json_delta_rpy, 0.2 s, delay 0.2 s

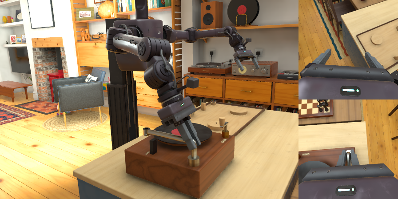R 581 -698 911, 49 -7 -87, -14 -99 0, 15. L 582 369 970, 49 -41 -77, -65 -76 0, 110. Base. Camera 794 -1329 1202, -46 85 -24, 88 46 -5

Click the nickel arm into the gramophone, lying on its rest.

{"right": {"position": {"x": 0.0, "y": 0.0, "z": -10.4}, "grip": 0.00}}
